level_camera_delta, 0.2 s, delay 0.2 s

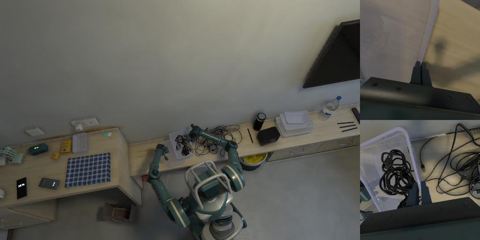R -47 1863 872, -27 96 2, 91 26 31, 8. L -285 1966 803, -4 99 15, -96 0 -29, 1. Base. Camera 1998, -6 86 50, 100 7 0

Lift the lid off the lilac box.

R500499500500500501497 L517490419499500500499 B500500500
